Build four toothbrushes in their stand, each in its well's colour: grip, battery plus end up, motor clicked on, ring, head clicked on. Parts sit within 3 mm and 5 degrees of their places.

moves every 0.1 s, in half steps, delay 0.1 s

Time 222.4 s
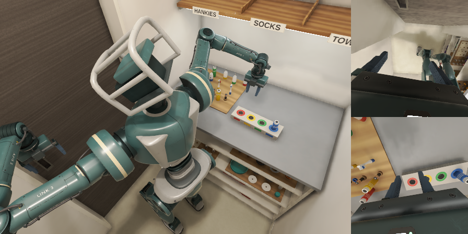C550 R590702466499600501577501436045e521624484 L351675346500600501572500570110e375625275

R450502604
R450500604
R448500602
R448500602
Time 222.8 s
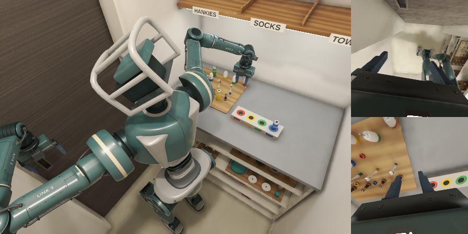C550 R579703488499600501577501436045e508624485 L351675346500600501572500570110e375625275

R450500602e464504500
R450500602e472506500
R450502602e476512500
R450502602e484518502
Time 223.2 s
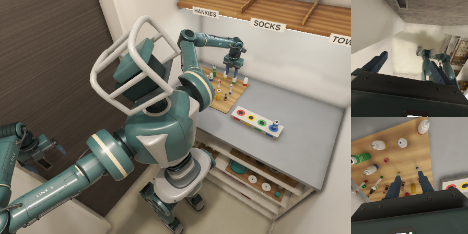C550 R568703510499600501577501436045e501626485 L351675346500600501572500570110e375625275

R448502604e494520504
R448504604
R452508598
R456512590
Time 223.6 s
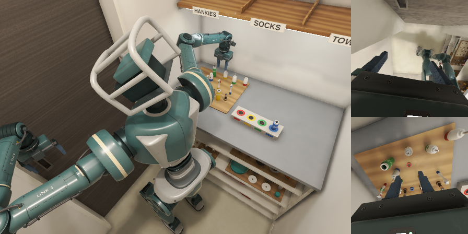C550 R556704534499600500577501436045e500632486 L351675347500600501572499570110e375625275

R464516574
R474522554
R486520532
R496516514
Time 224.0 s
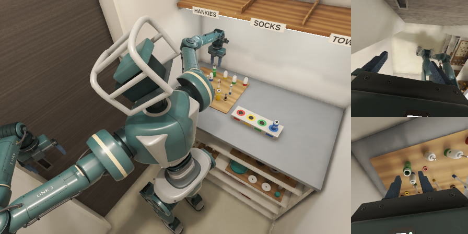C550 R551708544499600500577501436045e504638487 L351675347500600501572499570110e375625275

R500510504
hold
hold
hold
hold
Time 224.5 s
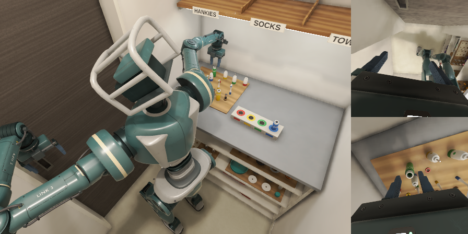C550 R551709544499600501577501436045e505639487 L351675346500600501572500570110e375625275

hold
R500518498
R498538496e500514500
R500554498e508520500
R500556500e510530500
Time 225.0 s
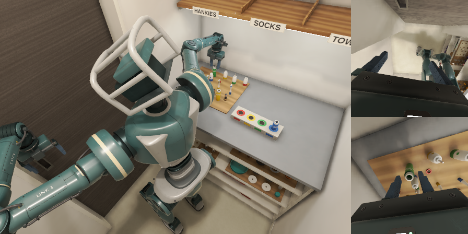C550 R551717544499600501577501436045e506642487 L351675347500600501572499570110e375624275

R500544500e508526500
R500528500e506516500
Re500508498
hold
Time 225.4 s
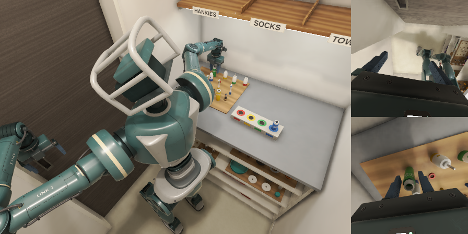C550 R551722544499600501577501436045e507646487 L351675346500600501572500570110e375625275

R500500500
R500500500500500500476
hold
hold
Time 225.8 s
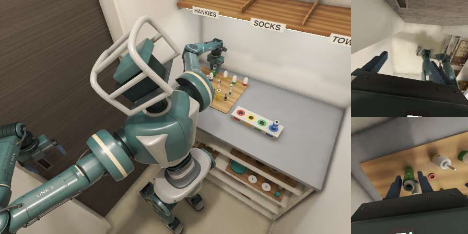C550 R551722544499600501577501436029e507647487 L351675346500600501572500570110e375625275

hold
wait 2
R498498500
R500482500500500500490
R500464498
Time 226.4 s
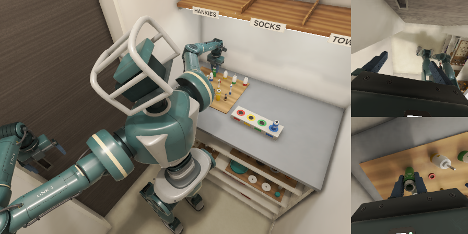C550 R551722544499600501577501436027e506646487 L351675347500600501572500570110e375625275

R504448490
R508440480
R518434460e476446496
R526436440e472440492
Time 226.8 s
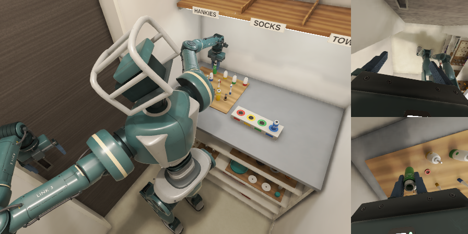C550 R552711541499600501577502436027e502637486 L351675347500600501572500570110e375624275

R534448420e478444492
R540460408
R542474402
R544484398
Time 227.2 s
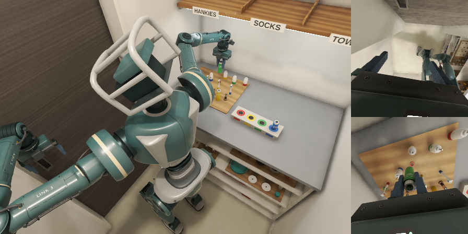C550 R560700523499600502577502436027e498627484 L351675346500600501572500570110e375625275

R546492398
R546496398
R546498398e524480498
R544498398e532480498
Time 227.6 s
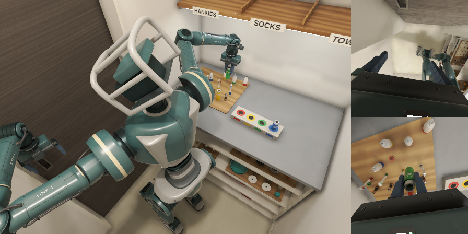C550 R569699502499600502577502436027e500622484 L351675347500600501572500570110e375625275

R544498398e538486500
R546496398e544490500
R544498398
R544498398
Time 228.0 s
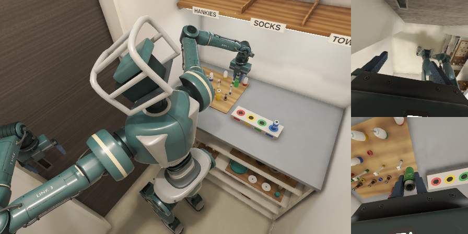C550 R580698477499600501577502436027e510619483 L351675347500600501572500570110e375625275

R544496398
R544498400
R544500400
R544502398
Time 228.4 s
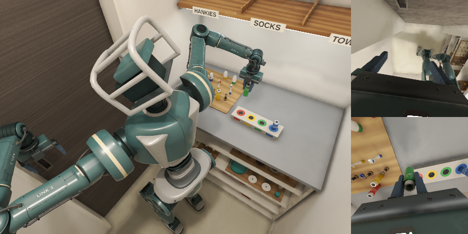C550 R590698455499600501577502436027e524620482 L351675346500600501572499570110e375625275

R544506400
R544512402500502500500
R540522408
R536532418
